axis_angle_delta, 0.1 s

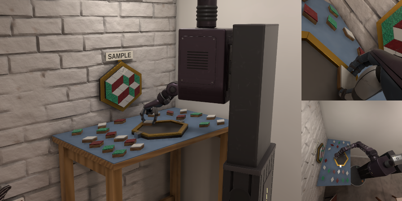R 446 -371 32, 14 1 -99, 97 18 14, 33, tips 13 15 105, 20 61 105, 5 61 106, -8 34 50, -18 34 45. Base. Camera -329 1111 494, 45 -87 -21, -89 -46 0

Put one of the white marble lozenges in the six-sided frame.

position: 0.0 0.0 0.0; gripper: 3.7; thumb: 0.0 -0.3 0.0; index: 0.0 0.3 0.0; middle: 0.0 0.3 0.0; ring: 0.0 -0.1 0.1; little: 0.0 0.0 0.0
